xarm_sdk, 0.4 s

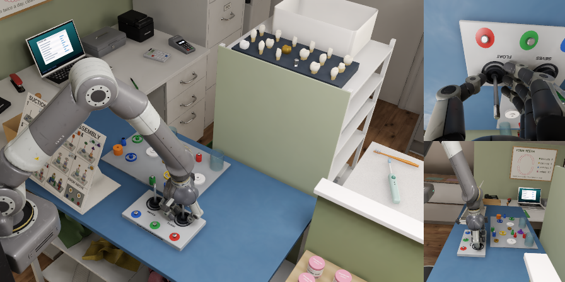R 468 -322 56, 13 1 -99, 14 99 3, 34, tips 0 -30 176, 30 27 178, 0 28 178, -30 27 178. Base. Camera -502 -842 1274, 71 31 -63, 44 -90 4
arm.set_servo_cartesian([467.8, -322.0, 55.7, 178.3, 7.1, 171.5])
arm.set_gripper_position(190)
arm.move_thumb(0.0, -29.6, 175.7)
arm.move_index(30.3, 27.5, 178.1)
arm.move_middle(0.0, 27.8, 178.0)
arm.move_ring(-30.3, 27.5, 178.1)
base.move(0.0, 0.0, 0.0)

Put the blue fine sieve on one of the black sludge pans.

arm.set_servo_cartesian([468.4, -321.0, 106.5, 178.3, 7.1, 171.5])
arm.set_gripper_position(192)
arm.move_thumb(0.0, -30.1, 175.8)
arm.move_index(30.3, 27.0, 178.1)
arm.move_middle(0.0, 28.0, 178.0)
arm.move_ring(-30.3, 27.0, 178.1)
